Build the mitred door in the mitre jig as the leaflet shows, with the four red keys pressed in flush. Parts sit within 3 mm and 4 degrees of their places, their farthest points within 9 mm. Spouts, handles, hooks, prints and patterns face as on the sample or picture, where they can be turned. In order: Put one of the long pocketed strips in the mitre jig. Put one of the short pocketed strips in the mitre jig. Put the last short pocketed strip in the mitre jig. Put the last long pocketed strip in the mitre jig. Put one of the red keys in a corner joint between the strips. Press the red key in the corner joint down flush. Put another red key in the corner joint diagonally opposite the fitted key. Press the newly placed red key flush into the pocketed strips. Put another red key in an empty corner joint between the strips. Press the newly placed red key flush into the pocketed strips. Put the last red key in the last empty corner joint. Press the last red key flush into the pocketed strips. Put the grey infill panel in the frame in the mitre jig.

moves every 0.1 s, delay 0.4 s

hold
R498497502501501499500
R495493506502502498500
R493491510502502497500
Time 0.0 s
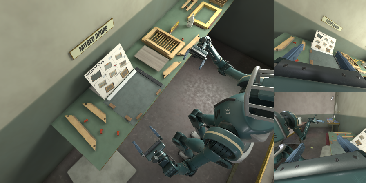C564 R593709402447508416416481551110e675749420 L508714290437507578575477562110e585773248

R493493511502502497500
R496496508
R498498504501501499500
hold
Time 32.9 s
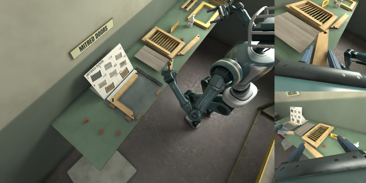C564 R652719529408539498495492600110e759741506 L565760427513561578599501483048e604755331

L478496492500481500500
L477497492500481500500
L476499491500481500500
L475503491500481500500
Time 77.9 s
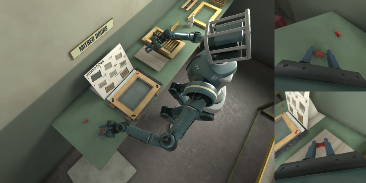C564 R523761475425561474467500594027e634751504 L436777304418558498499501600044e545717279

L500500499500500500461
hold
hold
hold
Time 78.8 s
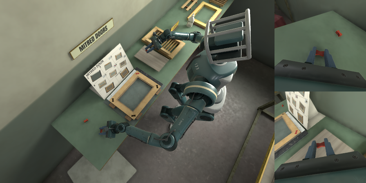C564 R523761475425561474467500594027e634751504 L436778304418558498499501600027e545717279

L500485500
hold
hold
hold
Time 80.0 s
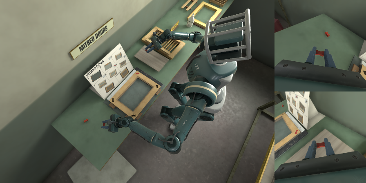C564 R523761475425561474467500594027e634751504 L446765318418558507510502599027e550710275

L536497548501512500500
L536497547500512500500
L536498548500512500500
L537499547500511500500e490506507
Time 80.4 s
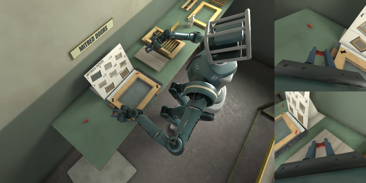C564 R523761475425561474467500594027e634751504 L461764338421557521527502596027e552709273

L537500547500511500500e488509509
L536499547500512500500
L537501548500512499500
L536499547500512500500e488528516
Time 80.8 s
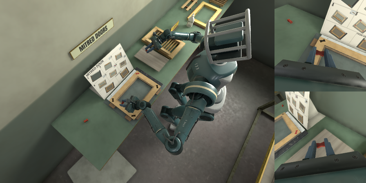C564 R523761475425561474467500594027e634751504 L477764358426558534543502590027e549712275

L536499546500512500500e493540519
L534500542501511500500e498545521
L527500534501508500500e500540520
L519500525500506500500e502532517
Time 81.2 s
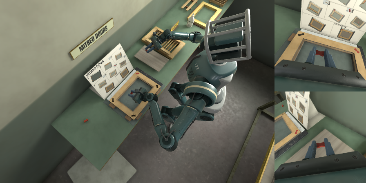C564 R523761475425561474467500594027e634751505 L492764379433558546558502582027e543720281

L510500513e502518510
Le501507503
hold
hold
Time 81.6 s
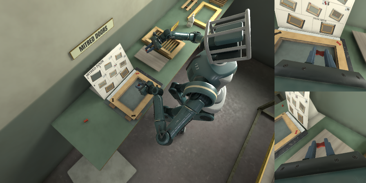C564 R523761475425561474467500594027e634751505 L504764394439558555568502573027e543737289

hold
hold
hold
B499503498
B497508496
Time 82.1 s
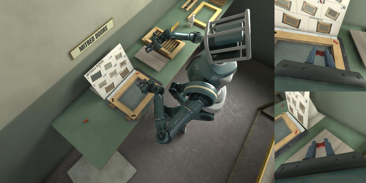C564 R523761475425561474467500594027e634751505 L505764395440558555568502573027e543738290

B496513494
B495517492
B494520491
B493523489
B492527487
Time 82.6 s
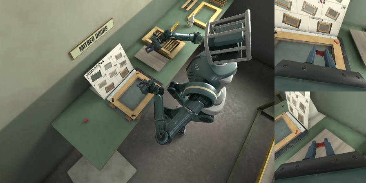C564 R524761473425561475468500595027e635751501 L505764393440558556569502572027e542738288

B492530486
B491533485
B490535484
B489537482
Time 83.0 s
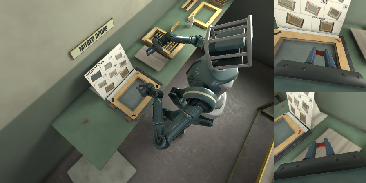C564 R525761466424561477471500596027e637751491 L504764387442558557571502570027e538738281

B489538482
B489538482
B489539481
B489539481
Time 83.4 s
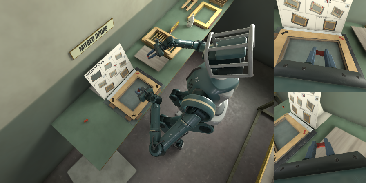C564 R527761456423561481476500597027e640751476 L501764377445558560575502567027e531738270

B489539482
B489538482
B489537483
B490535483
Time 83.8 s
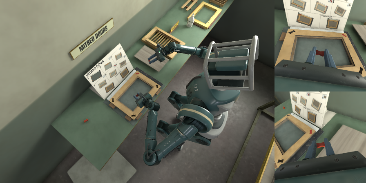C564 R529761444422561485481500598027e642751458 L499764367448558563578502562027e522738259

B491533485
B492530486
B492527487
B493524488
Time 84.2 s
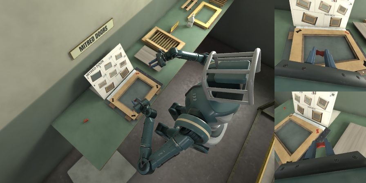C564 R529761433421561489486500599027e643751441 L495764358452558566581502558027e513738248

B494520491
B495516493
B496512494
B498508496
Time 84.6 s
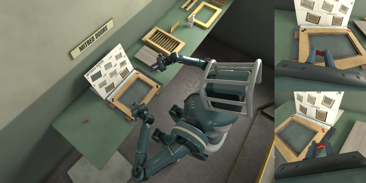C564 R529761424421561492490500600027e643751428 L493764351454558568584502555027e506738240

hold
hold
hold
hold
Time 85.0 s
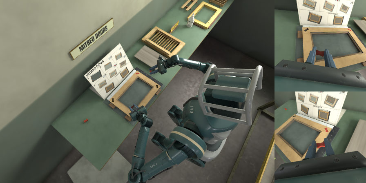C564 R529761420421561494492500600027e643751422 L491764347456558568585502553027e502738237

hold
L505500494500503500500
L509500487500506500500
L504501479500511500500
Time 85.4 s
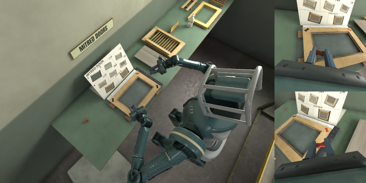C564 R529761420421561494492500600027e643751422 L491764347456558568584502553027e502738237

L496501474499514500500
L492501470499516500500
L494503470500516499500
L500508476500515499500
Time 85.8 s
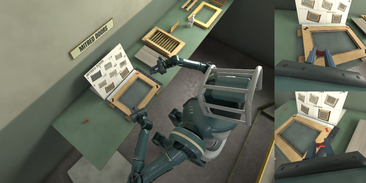C564 R529761420421561494492500600027e643751422 L493764343462558572589502546027e504732229

L507512484500514500500
L511514493501511500500
L511513498500507500500
L509508500500504500500
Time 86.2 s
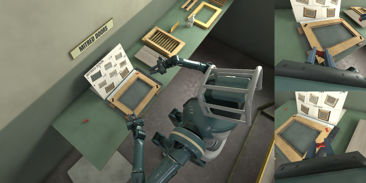C564 R529761420421561494492500600027e643751422 L491766331479559578597502525027e508711217

hold
hold
hold
hold
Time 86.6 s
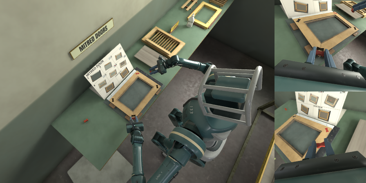C564 R529761420421561494492500600027e643751422 L495770329488559580599502513027e509710216

hold
L499500500
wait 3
L499502510
L498505519
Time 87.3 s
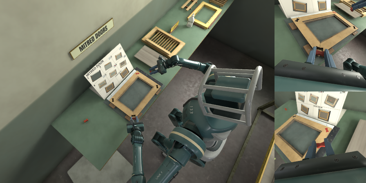C564 R529761420421561494492500600027e643751422 L495770329488559580599502513027e509710216

L497507519
L498507512
L499507505
L500507502
L500505500
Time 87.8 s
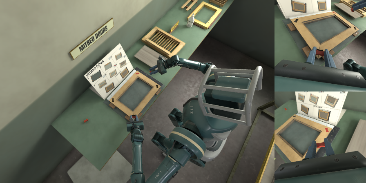C564 R529761420421561494492500600027e643751422 L495772334489559580599501513027e506717220

hold
hold
hold
L500500500500500500510
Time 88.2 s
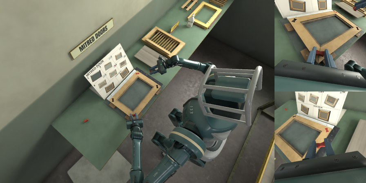C564 R529761420421561494492500600027e643751422 L494775336488559580599502513027e506720221

L500500500500500500509
hold
hold
L500497500
L500491499
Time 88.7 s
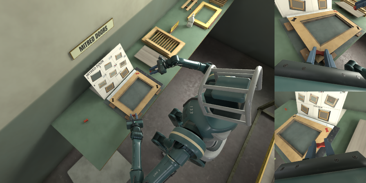C564 R529761420421561494492500600027e643751422 L494775336488559580599502513032e506720221

L500490499500500500464
hold
L500499500
hold
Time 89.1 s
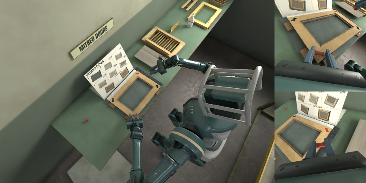C564 R529761420421561494492500600027e643751422 L494774336488559580599502513036e506719221

hold
hold
L500503500
L500508500
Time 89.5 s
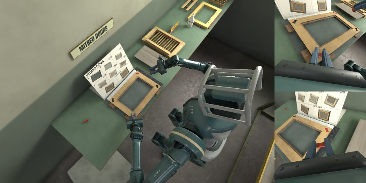C564 R529761420421561494492500600027e643751422 L494772336488559580599501513005e506719220

L500512500
L500512500
L500511500
L500513499
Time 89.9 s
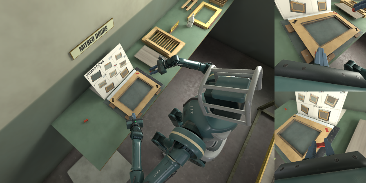C564 R529761420421561494492500600027e643751422 L494773336488559580599502513000e506719221

L500515498
L499515497497499499500
hold
hold
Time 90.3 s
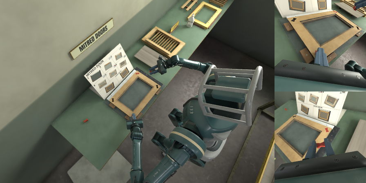C564 R529761420421561494492500600027e643751422 L494776336488557581599502513000e506721221

L499507496
L500500496
L500490494
L500481493
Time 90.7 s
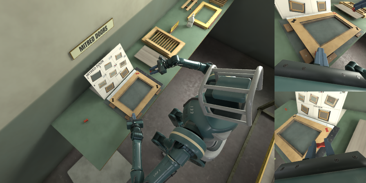C564 R529761420421561494492500600027e643751422 L494776336488555582599502513000e506722221

L501480492
L501485493
L501492495
hold
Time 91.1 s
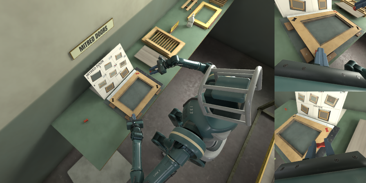C564 R529761420421561494492500600027e643751422 L494773334488558580599502513000e507717219

L500500500
hold
R499499499500499500500 L498500500500500500540
R491492497500495500500 L490499499500498500540
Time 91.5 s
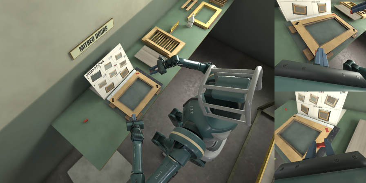C564 R529761420421561494492500600027e643751422 L495768332488559580599502514000e508713217

R481483493500491500500 L479497499500495500540
R472474489500486500500 L467495498500493500536
R465468485500484500500 L460494498500492500500
R460468480500486500500 L455494498500491500500
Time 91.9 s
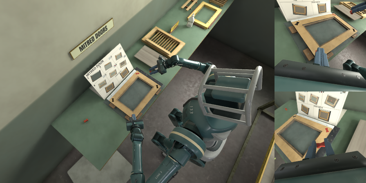C564 R528760420421561491489500599027e642751422 L493767332487559580599502514008e507712217

R459473474500490500500 L452495498500490500500
R459481468500497500500 L451497497500490500500
R460489464500504500500 L452498497501491501500
R462495461500510500500 L452498498501491501500e493507509
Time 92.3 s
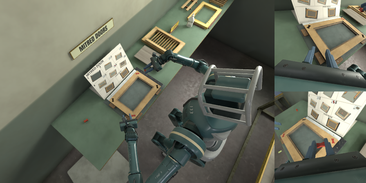C564 R514748414424561476469500595027e622747425 L477765331478558578597502526044e507713218

R464500458500513500500 L452499498500491500500
R465503458501514500500e461506471 L452500498500491500500
R465506459501514500500 L452501497500491500500
R464512461500512500500 L452502495500491501500
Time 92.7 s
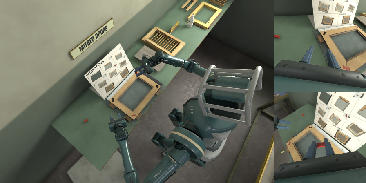C564 R496742399424561477472500596027e603744421 L457764330467557575592502539044e504716222

R465520464500508501500 L452504494500492501500
R466530470500504501500 L453507492500493500500
R468538475500500500500 L455509490501493500500
R471543480500497500500 L459511489501494501500
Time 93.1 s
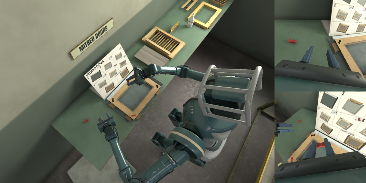C564 R481745382422562493491500600027e587746408 L436764328458557570587502550044e500721228

R475543485500496500500 L464511489500495501500
R481537490500496500500 L472509490500496500500
R487527493500497500500 L480507492
R494514497500498500500 L490504496
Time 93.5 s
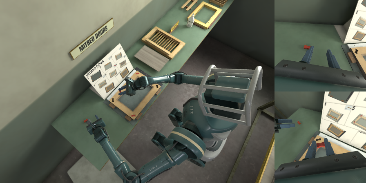C564 R467759370421562494492500600027e579747396 L418767324452557567581501558044e497726236

R498505499
hold
hold
L496504505500501501500
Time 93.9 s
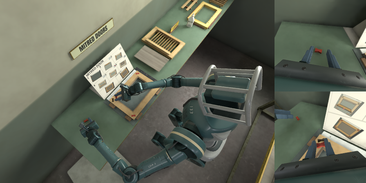C564 R461771367422562491488499599027e576748391 L409770321450557565579501561044e496729241

L492509510500503501500
L492513511500504500500
L494513509500503500500
L496513505
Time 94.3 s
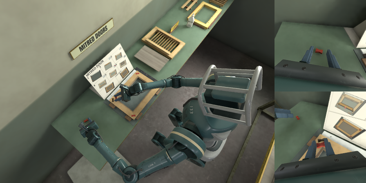C564 R461771367422561491488499599027e576748391 L408771322449556565580501560044e495730242

L498512502
hold
hold
L500500500
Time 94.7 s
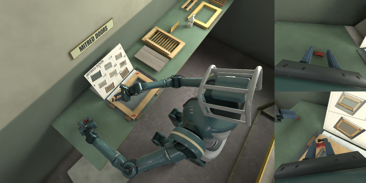C564 R461771367422562491488499599027e576748391 L406776325452556567582501557044e494734249

L500501500500500500460
L500501500500500500460
L500500500500500500460
L500500500500500500465
hold
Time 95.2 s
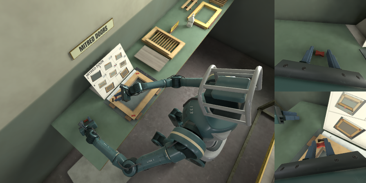C564 R461771367422562491488499599027e576748391 L405778325452556567582502557044e494735250

hold
L500493500
L500481500
L500474499
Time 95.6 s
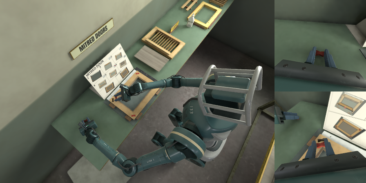C564 R461771367422562491488499599027e576748391 L405778325452556567582501557027e494735250

L500474499
L500481500
L500490500
hold
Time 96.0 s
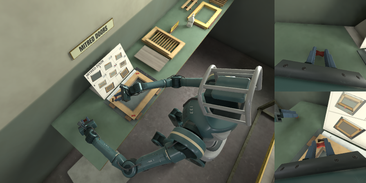C564 R461771367422562491488499599027e576748391 L405772325452556567582502557027e494732248

hold
R502498504 L508500508500505500500
R505497508 L518499516500509500500
R507496512500499500500 L528497525500513501500
